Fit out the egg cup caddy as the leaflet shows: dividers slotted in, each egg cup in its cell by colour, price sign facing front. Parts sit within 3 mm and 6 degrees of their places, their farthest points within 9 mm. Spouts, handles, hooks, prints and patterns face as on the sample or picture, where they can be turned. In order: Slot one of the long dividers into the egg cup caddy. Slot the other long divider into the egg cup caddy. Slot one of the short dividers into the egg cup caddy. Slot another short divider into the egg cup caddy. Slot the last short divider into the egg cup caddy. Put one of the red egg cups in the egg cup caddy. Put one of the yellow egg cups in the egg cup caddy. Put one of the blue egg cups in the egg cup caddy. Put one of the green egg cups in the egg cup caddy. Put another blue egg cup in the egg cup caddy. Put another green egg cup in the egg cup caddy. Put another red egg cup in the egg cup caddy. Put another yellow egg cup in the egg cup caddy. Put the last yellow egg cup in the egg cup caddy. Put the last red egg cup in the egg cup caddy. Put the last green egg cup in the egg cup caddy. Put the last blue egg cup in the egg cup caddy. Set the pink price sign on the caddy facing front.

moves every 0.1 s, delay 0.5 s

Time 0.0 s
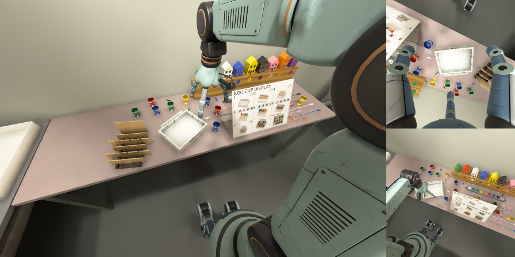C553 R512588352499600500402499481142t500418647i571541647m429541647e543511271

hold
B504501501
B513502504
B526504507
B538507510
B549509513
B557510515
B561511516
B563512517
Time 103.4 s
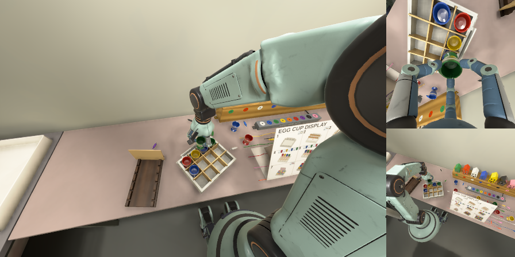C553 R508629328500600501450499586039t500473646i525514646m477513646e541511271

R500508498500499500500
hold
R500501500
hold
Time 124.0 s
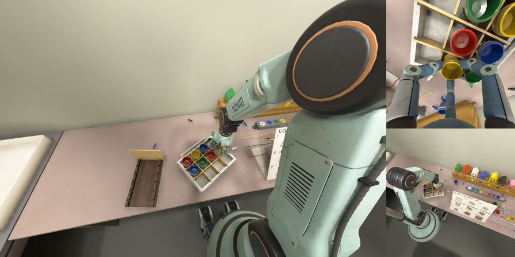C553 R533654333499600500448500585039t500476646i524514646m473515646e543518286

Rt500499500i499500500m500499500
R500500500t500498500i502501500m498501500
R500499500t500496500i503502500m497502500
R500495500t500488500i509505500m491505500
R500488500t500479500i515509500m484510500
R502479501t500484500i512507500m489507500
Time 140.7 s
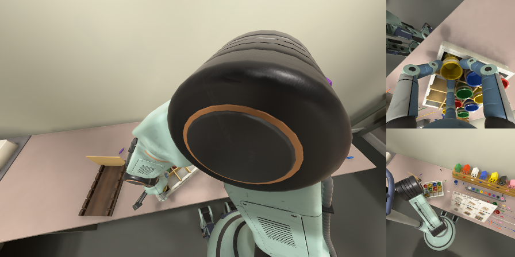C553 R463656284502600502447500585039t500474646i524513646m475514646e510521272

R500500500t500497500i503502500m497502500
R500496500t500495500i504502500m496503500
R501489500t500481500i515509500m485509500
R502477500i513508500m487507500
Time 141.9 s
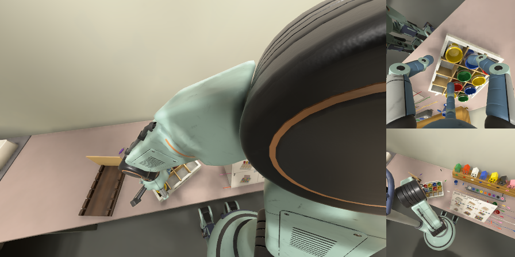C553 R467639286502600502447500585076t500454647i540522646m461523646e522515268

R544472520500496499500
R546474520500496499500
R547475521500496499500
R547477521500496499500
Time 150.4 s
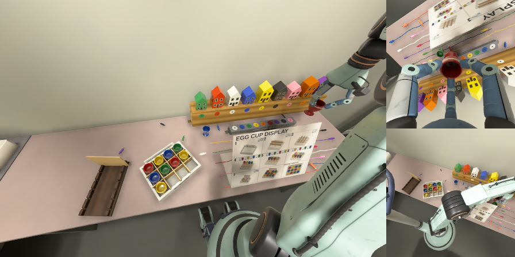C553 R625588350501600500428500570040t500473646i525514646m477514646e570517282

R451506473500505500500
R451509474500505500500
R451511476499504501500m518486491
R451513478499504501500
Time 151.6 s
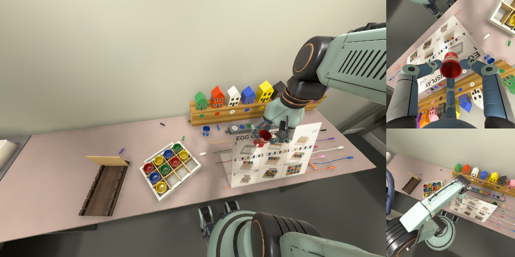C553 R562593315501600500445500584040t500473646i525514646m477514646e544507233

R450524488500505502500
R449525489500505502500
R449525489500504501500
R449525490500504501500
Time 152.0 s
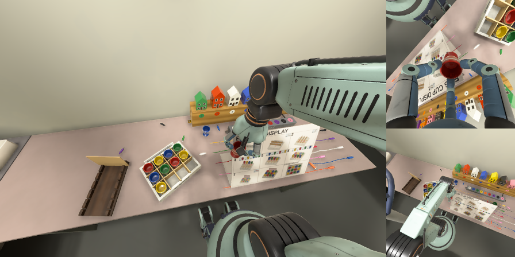C553 R540602308501600501451500587040t500473646i525514646m477514646e554507228

R449526491500504502500
R449527491499503502500
R451527492499502501500
R454525493500501501500
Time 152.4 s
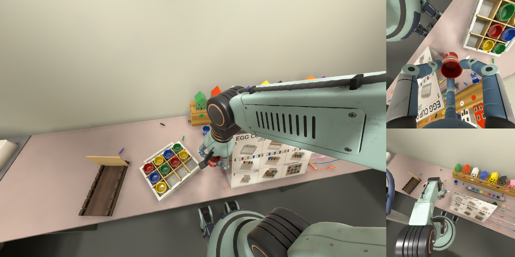C553 R516614302501600501459500591040t500473646i525514646m477514646e560507238

R459523494
R466521495
R473518496
R480514497
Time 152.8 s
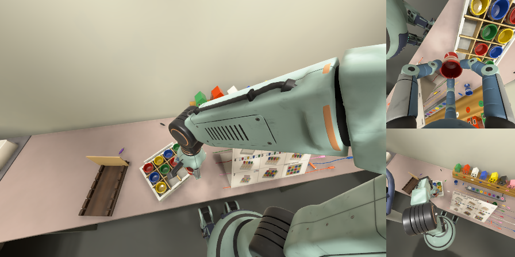C553 R495625297501600500464500593040t500473646i525514646m476514646e551507254

R486510498
R492506499
Ri484489493
hold
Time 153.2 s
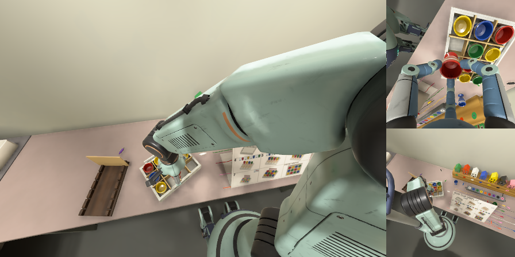C553 R479634294501600500464500593040t500473646i525514646m476514646e536510265

hold
hold
R501506501500501500500
R501513502
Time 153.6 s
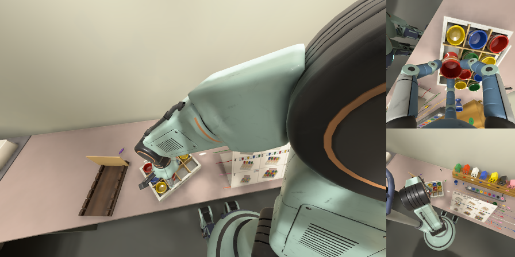C553 R474638294500600500464500593040t500473646i525514646m476514646e529513268

R501521502
R500527501
R500528500
R500524500
R500517499
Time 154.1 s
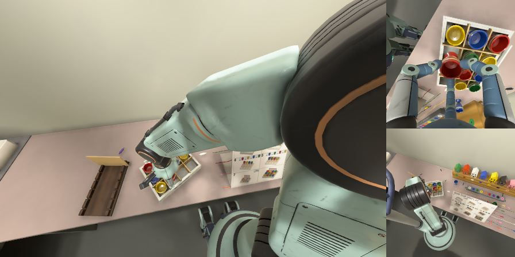C553 R474640294500600500465500594040t500473646i525514646m477514646e529513268

R500511499
R500506500
hold
R500502500
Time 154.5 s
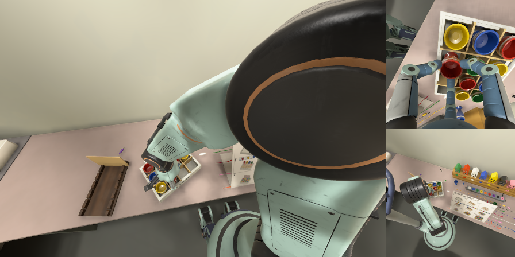C553 R474651294500600500465500594040t500473646i525514646m477514646e522517273

hold
hold
R500501500t500512496i487492495m514489494
Rt500504499i496497499m505496499
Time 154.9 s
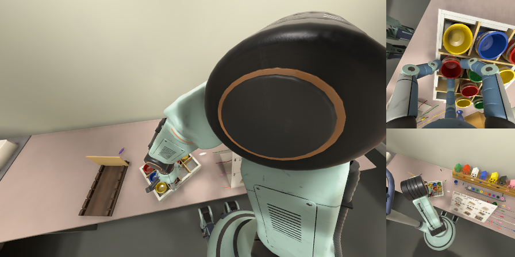C553 R474655294500600500465500594040t500473646i525514646m477514646e518519275

R500500500t500499500i501500500m499500500
Rt500497500i503502500m497502500
R500496500t500495500i504502500m496502500
R500489500t500483500i515509500m484509499
R501478502t500484500i513508501
R504470505t500489500m489506500
R512469516500501500500m496502500
R521472527500502500500
R528477536500503500500
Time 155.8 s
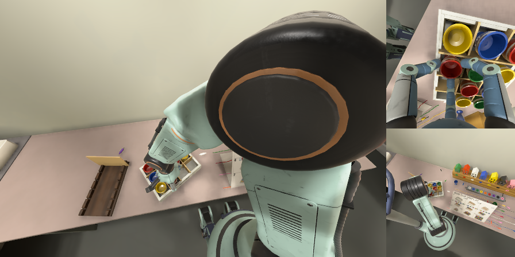C553 R474654294500600500465500594046t500469647i527516646m474515647e518519275

R533482540500504500500
R536487541500505499500
R537489541500506499500
R538492540500507499500
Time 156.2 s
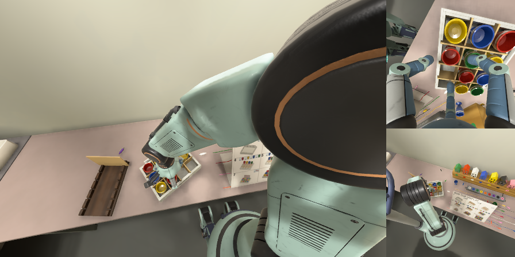C553 R475645296500600500465500594076t500454647i540523647m460523647e527514271

R540493540501507499500
R541494538501507499500
R542495537500507499500
R543496536500507499500
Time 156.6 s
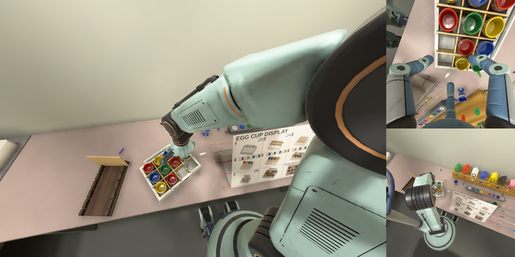C553 R488635312499600500470500595076t500454647i540523647m460523647e536512270

R546497535501507499500
R546497533501507499500
R547497532500506499500
R548498530500506499500
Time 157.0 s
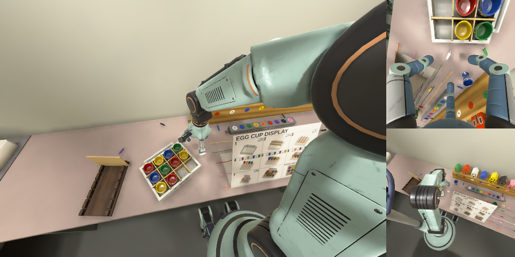C553 R507631331499600500481500598076t500454647i540523647m460523647e540512273

R549498529501507499500
R550498527501507499500
R550499526500507499500
R551500525500507499500
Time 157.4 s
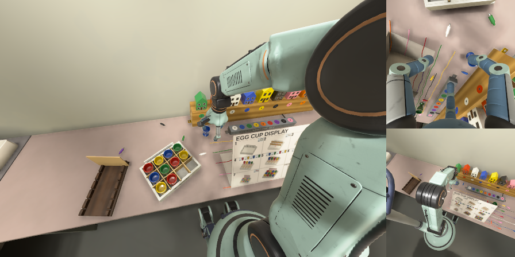C553 R526629346499600500491500600076t500454647i540523647m460523647e543514278

R551500523501507499500
R553500521501507500500
R553501519500507500500
R554503518500507499500
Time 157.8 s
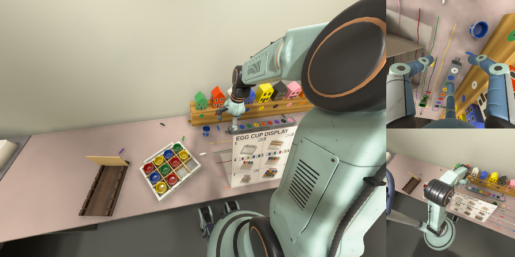C553 R544628358500600500499500600076t500454647i540523647m460523647e548517286

R553504516500507499500
R554504513501506499500
R555505511501506499500
R556507507500507499500
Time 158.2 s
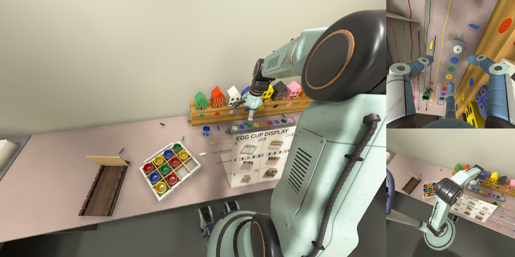C553 R567628368500600500510500600076t500454647i540523647m460523647e556522294

R555509503500507499500
R555512497500507500500
R554514492501506500500
R550516487501504499500
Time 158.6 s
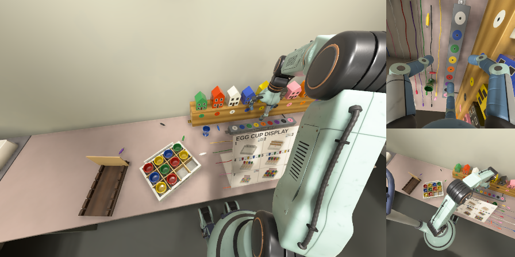C553 R593630376499600500521500598076t500454647i540523647m460523647e566530302

R545517483500503499500
R539518481500503499500
R533518481
R524516482
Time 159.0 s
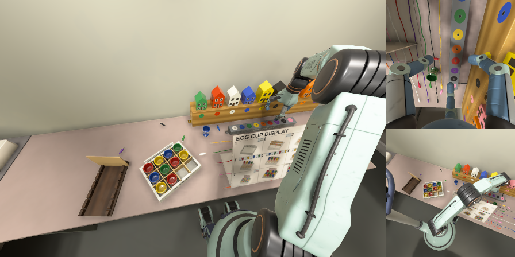C553 R617634378499600500531501595076t500454647i540523647m460523647e578538307

R517513485
R511510490
R506508494
R503505497
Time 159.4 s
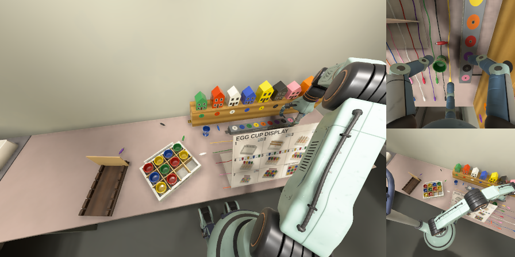C553 R637641371500600500536500593076t500454647i540523647m460523647e589544307

R501502499
hold
hold
R499509500t500505500i496497500m504498500
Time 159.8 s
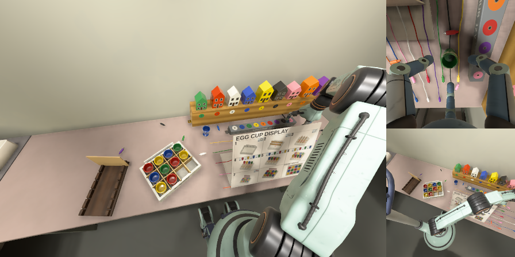C553 R645647365500600500537500593076t500454647i540523647m460523647e593546306

R499517501
R499520501t500505500i496497500m504498500
R500517501t500505500i495497500m504497500
R500512500t500505500i495498500m504497500
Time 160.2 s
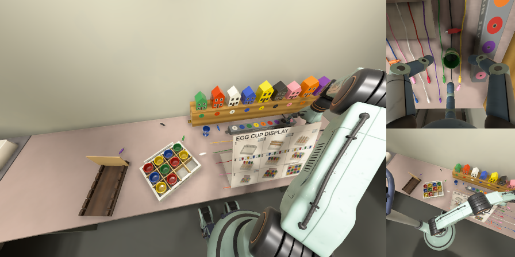C553 R646648364500600500537500593076t500454647i540523647m460523647e594546305

R500507500t500505500i495498500m505497500
Rt500505500i495497500m505498500
R500501500t500505500i495497500m505498500
Rt500505500i495497500m505497500
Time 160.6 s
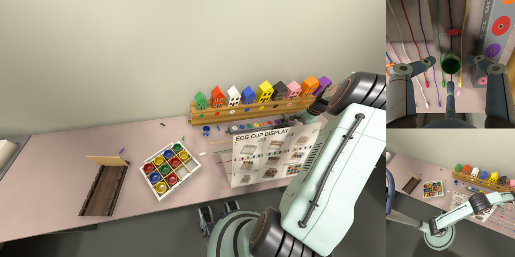C553 R646655364500600500537500593067t500459647i536521647m464521647e595549307

Rt500505500i495497500m505497500
Rt500505500i495497500m505497500
Rt500505500i495497500m505497500
Rt500501500i499499500m505497500
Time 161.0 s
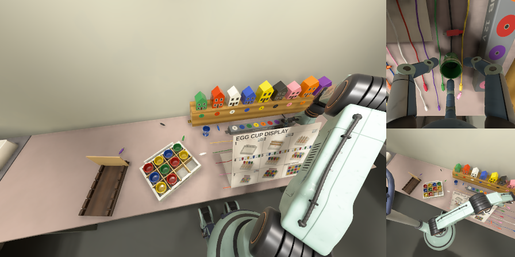C553 R646658364500600500537500593055t500465647i531518647m469518647e596550308

Rt500504499i495497498m505497498
Rt500510496i487492494m512493495
Rt500515494i481489491m517490492
R500499500t500512495i485492493m513492494
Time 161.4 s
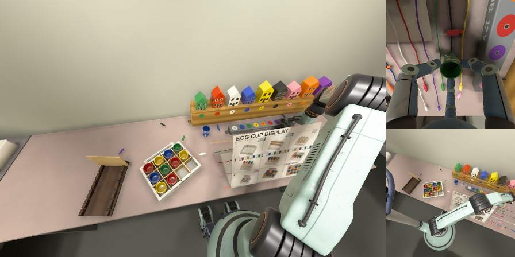C553 R646658364500600500537500593044t500471647i526515647m474515647e596550308

R500495500t500511496i486492494
R500488500t500512495i484490493m515492493
R499476500t500514495i483489492m517491492
R498465501500501500500t500515494i481487491m519490491
R495455501500503500500
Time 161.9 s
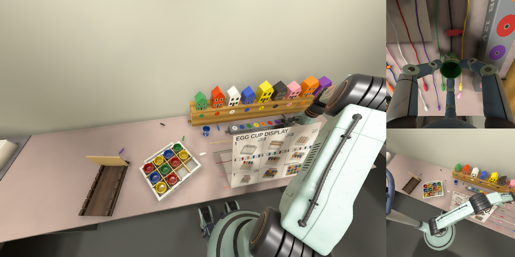C553 R646658364500600500537500593040t500472647i525514647m476514647e596550308

R491449502500505500500
R483449504500507500500
R474453506499509501500
R463461507499510501500
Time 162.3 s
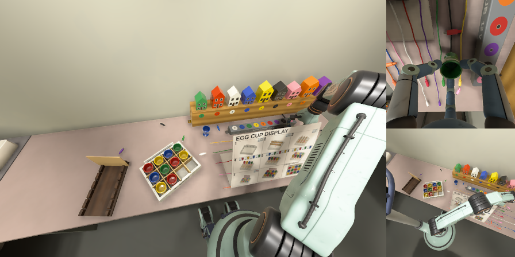C553 R646650364500600500537500593040t500473646i524514646m476514646e594548306

R454470507500511500500
R448479505500511500500
R445485503500512500500
R446488501500511501500
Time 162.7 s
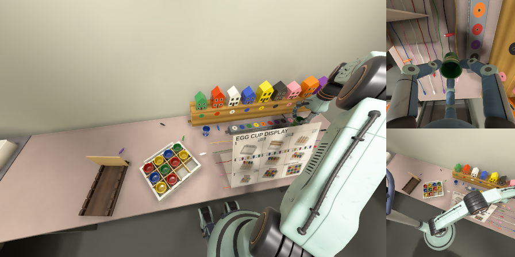C553 R640629365501600501544499590039t500473646i524514646m476514646e589538302

R445488498500511501500
R445488495500512500500
R445488493500512500500
R445488492500511501500
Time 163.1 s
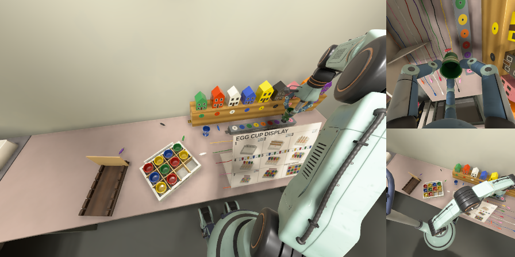C553 R620617368501600500559499581039t500473646i524514646m476514646e577529298

R446488490500511501500
R447489488500511501500
R446490486500512501500
R446492484499512501500
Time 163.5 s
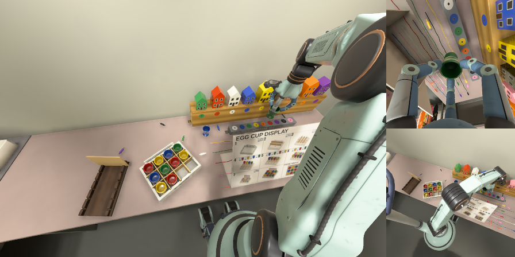C553 R596612367501600500572499569039t500473646i524514646m476514646e565522291

R447494482499511501500
R449496480500511501500
R449498479500512501500
R449502477500512501500
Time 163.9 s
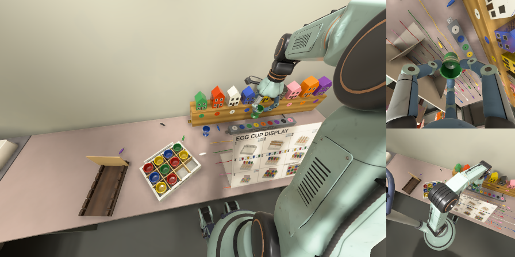C553 R573607362501600501582499557039t500473646i524514646m476514646e555516282

R450505475500511500500
R453508473500511500500
R454512471500512501500
R455515470500512501500
